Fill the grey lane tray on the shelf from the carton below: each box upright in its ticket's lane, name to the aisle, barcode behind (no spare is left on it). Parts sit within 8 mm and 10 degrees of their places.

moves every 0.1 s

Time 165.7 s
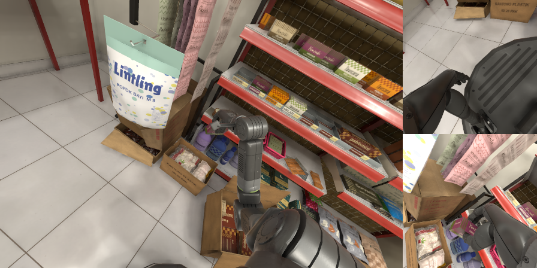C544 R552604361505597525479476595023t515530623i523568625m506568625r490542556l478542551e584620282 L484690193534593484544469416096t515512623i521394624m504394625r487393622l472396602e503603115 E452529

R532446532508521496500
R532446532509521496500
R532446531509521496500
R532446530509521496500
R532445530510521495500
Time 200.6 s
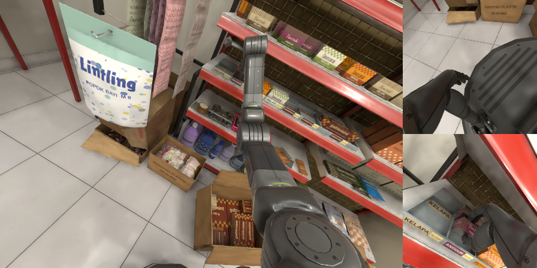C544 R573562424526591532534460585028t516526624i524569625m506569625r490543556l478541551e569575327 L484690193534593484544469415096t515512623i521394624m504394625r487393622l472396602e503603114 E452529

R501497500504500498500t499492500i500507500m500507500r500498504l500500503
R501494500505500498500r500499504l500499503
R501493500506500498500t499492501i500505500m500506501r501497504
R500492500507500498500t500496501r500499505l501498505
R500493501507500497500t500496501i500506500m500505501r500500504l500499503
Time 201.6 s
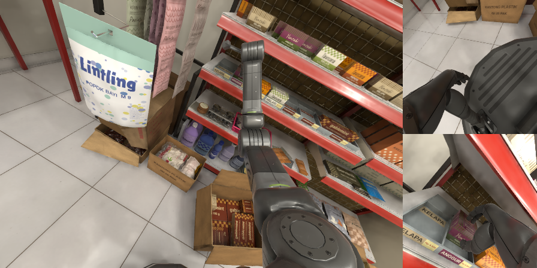C544 R573559425531584545531446579050t515515625i524580625m506579626r490541565l479539559e572579325 L484690193534593484544469415096t515512623i521394624m504394625r487393622l472396602e503603114 E452529

R490497477
R488497473501500500500
R490498477
R494499484
R497499492
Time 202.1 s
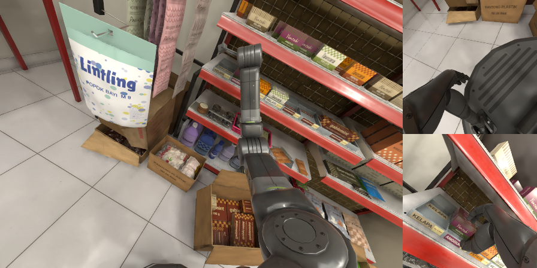C544 R569558415532582547530444577050t515514625i524579625m506579626r490540566l479539559e574585322 L484690193534593484544469415096t515512623i521394624m504394625r487393622l472396602e503603115 E452529

hold
hold
hold
R498498493499499500500e505500498
R495500487498497500500
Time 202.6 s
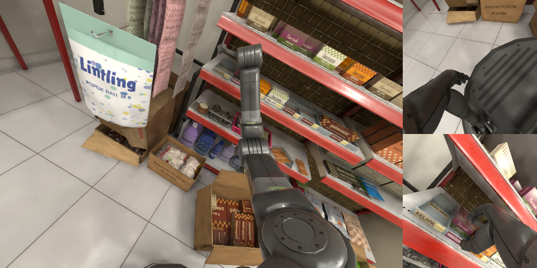C544 R568559413532583546529445578050t515514625i524579625m506579626r490540566l479539559e575585321 L484690193534593484544469416096t515512623i521394624m504394625r487393622l472396602e503603114 E452529

R491507478496494501500
R487516471494490502500
R484526463492487503500
R482534458490485503500
R481540456489484503500
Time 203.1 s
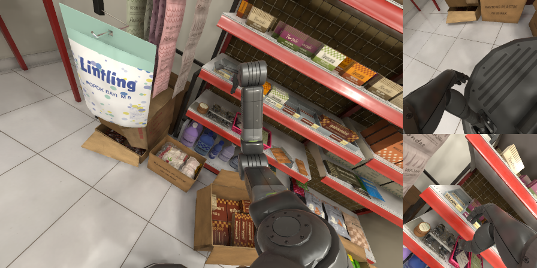C544 R560572396519589541514456589050t515514625i524579625m506579626r490540566l479539559e579595314 L484690193534593484544469416096t515512623i521394624m504394625r487393622l472396602e503603115 E452529

R481543456489484503500
R482543457490484502500
R482544456491484502500
R482544457492483502500
R482545456492483502500
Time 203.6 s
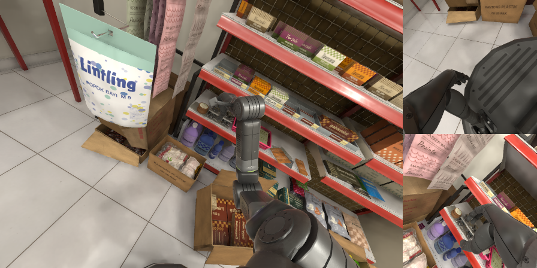C544 R550595373505595530488471595050t515514625i524579625m506579626r490540566l479539559e581613296 L484690193534593484544469416096t515512623i521394624m504394625r487393622l472396602e503603115 E452529

R482544457491483502500
R482545458491482502500
R482545459492483502500
R482543460493484502500
R484537465494487501500
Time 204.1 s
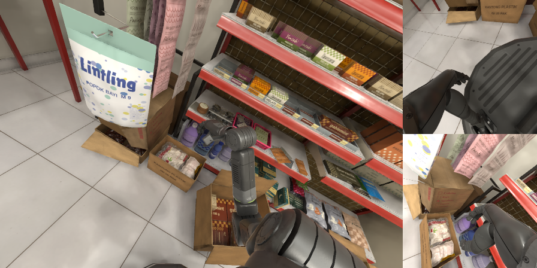C544 R540619352495598517460483590050t515514625i524579625m506579626r490540566l479539559e584624273 L484690193534593484544469416096t515512623i521394624m504394625r487393622l472396602e503603115 E452529

R487530472495490501500
R491520480497494501500
R494512487498497501500
R497505494
R499501498
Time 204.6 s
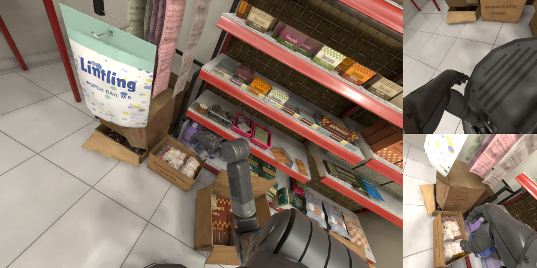C544 R537627344493599513454486588050t515514625i524579625m506579626r490540566l479539559e585626262 L484690193534593484544469416096t515512623i521394624m504394625r487393622l472396602e503603115 E452529

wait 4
R499499500
R499500501
hold
R500499500
hold
hold
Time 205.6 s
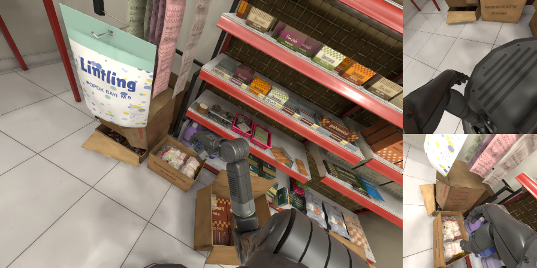C544 R537627344493599512454486588050t515514625i524579625m506579626r490540566l479539559e584626263 L484690193534593484544469416096t515512623i521394624m504394625r487393622l472396602e503603115 E452529

B496500501
B484499502
B468498504
B454498506
B446497507
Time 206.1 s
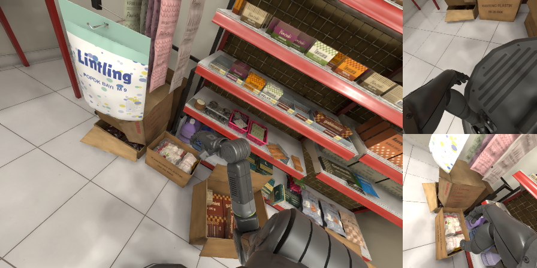C544 R537627344493599512454486588050t515514625i524579625m506579626r490540566l479539559e583626264 L484690193534593484544469415096t515512623i521394624m504394625r487393622l472396602e501603117 E452529

B446497507
B452497506
B466498504
B482499502
B492497502
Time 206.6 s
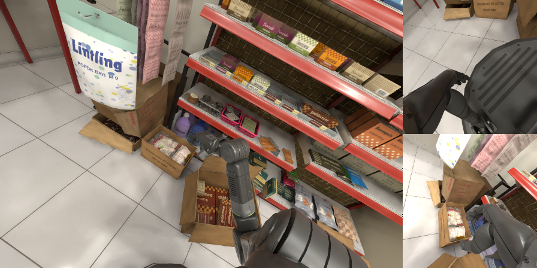C544 R536627345493599513454486588050t515514625i524579625m506579626r490540566l479539559e584627263 L483690193534593484544470416096t515512623i521394624m504394625r487393622l472396602e502604116 E452529

B491490503
B483479506
B473469509
B466460512
B461455513
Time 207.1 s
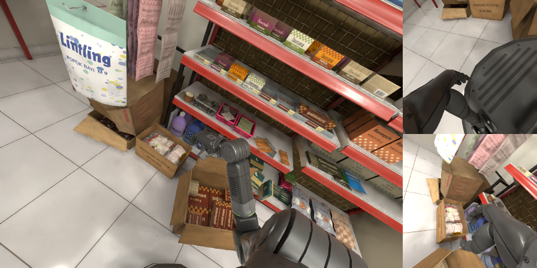C544 R537627344494599513454486588050t515514625i524579625m506579626r490540566l479539559e585626263 L484690193534593484544469415096t515512623i521394624m504394625r487393622l472396602e504603115 E452529

B458451514
B457450514
B459452514
B461455513
B466461511
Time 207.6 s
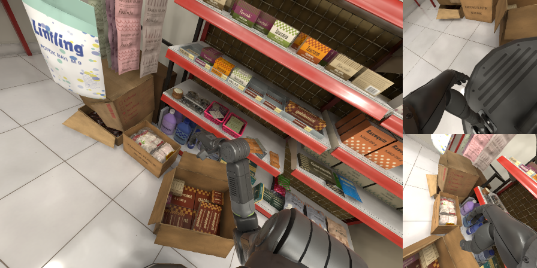C544 R536627344493599512454486588050t515514625i524579625m506579626r490540566l479539559e582626262 L484690193534593484544469416096t515512623i521394624m504394625r487393622l472396602e500603115 E452529

B473469509
B482479506
B490489503
hold
hold
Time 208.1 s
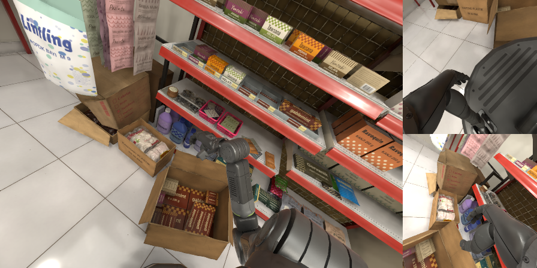C544 R536627344493599512454486588050t515514625i524579625m506579626r490540566l479539559e584626263 L483690193534593484544470415096t515512623i521394624m504394625r487393622l472396602e503603115 E452529

hold
hold
hold
hold
R500500499
R503504498
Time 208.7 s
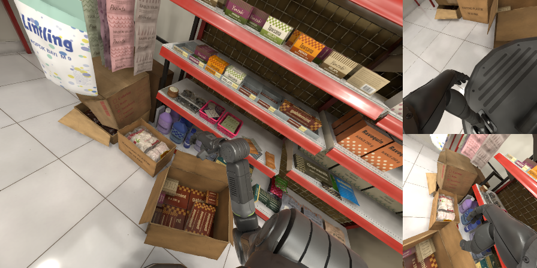C544 R537627344493599512454486588050t515514625i524579625m506579626r490540566l479539559e585626262 L484690193534593484544469416096t515512623i521394624m504394625r487393622l472396602e503603115 E452529

R507511497499499500500
R515524494497498499500
R522535491495498498500
R529546488492496498500
R534554486489494498500e516492476
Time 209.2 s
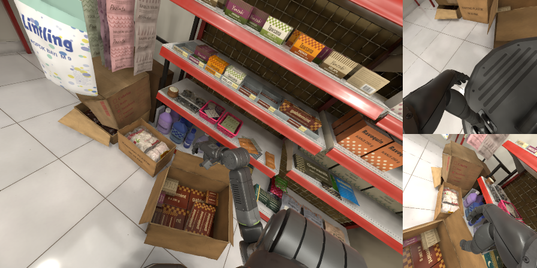C544 R544639341495600507451491587050t515514625i524579625m506579626r490540566l479539559e590625253 L484690193534593484544469416096t515512623i521394624m504394625r487393622l472396602e503603115 E452529

R534558482489493497500
R533558479490493496500t500498500i500502500m500502500
R531558478491493495500
R530558478492494495500
R530559478494494494500e504497489
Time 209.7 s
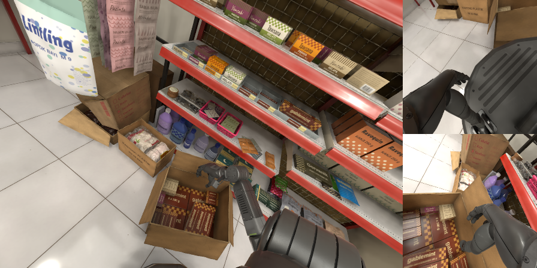C544 R563673330503599487440512579053t515513625i524581625m506581626r490540566l479539559e597620244 L484690193534593484544469416096t515512623i521394624m504394625r487393622l472396602e503604115 E452529

R530559479495494492500e501499493
R532559482496494491500
R532558487496494490500
R529552494496495490500
R525544500496496490500
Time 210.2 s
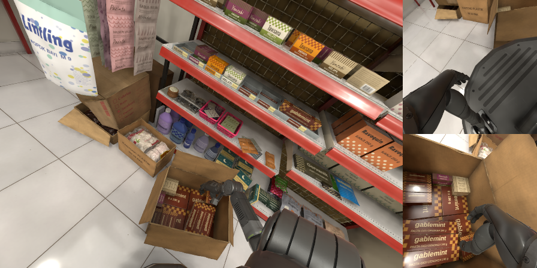C544 R578701322518596480436527572053t515513625i524581625m506581626r490540566l479539559e597620246 L484690193534593484544469415096t515512623i521394624m504394625r487393622l472396602e503604115 E452529

R517530502496497492500
R508518502497497495500
R502507501499498497500e494504506
R500501500
hold
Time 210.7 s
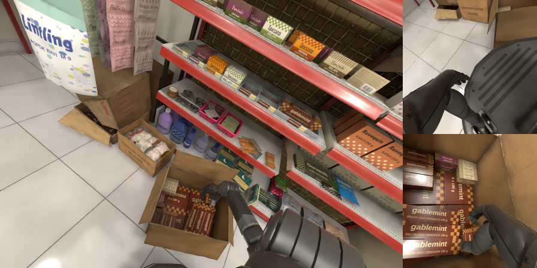C544 R585712322528593476436537567053t515513625i524581625m506581626r490540566l479539559e594622252 L484690193534593484544469416096t515512623i521394624m504394625r487393622l472396602e503603115 E452529

hold
R500503500
R500508500
R500514499
R500519499
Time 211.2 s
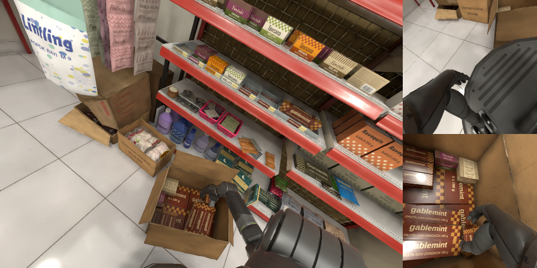C544 R585716322528593476436537567053t515513625i524581625m506581626r490540566l479539559e593623253 L484690193534593484544469416096t515512623i521394624m504394625r487393622l472396602e503603115 E452529

R499521499
R499520500
R499519500500500500500
R500519500
R500516500
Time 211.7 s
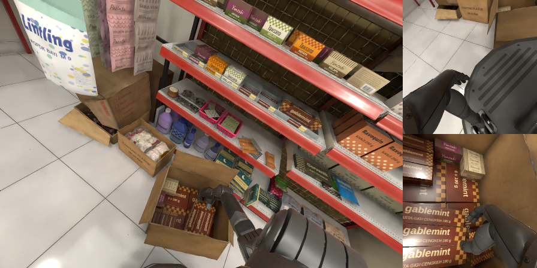C544 R585727322528593476436537567053t515513625i524581625m506581626r490540566l479539559e588625259 L484690193534593484544469416096t515512623i521394624m504394625r487393622l472396602e503603115 E452529

R499512498
R497507493
R495502487
R490499491
R487500495i501498500
